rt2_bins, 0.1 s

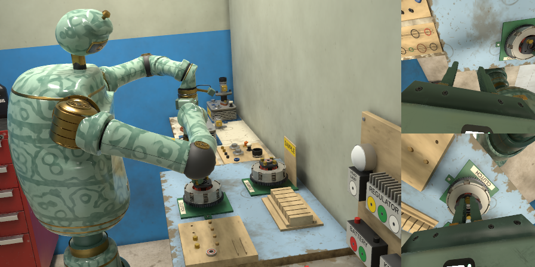R 373 -16 947, 0 0 -100, -81 58 0, 11. L 388 221 1045, 0 0 -100, -34 -94 0, 45. Base. Camera 242 -1300 1519, 11 94 -31, 99 -14 -7

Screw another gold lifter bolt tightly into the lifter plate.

0 128 128 128 128 128 85 255 128 128 128 128 128 128 150 128 128 128
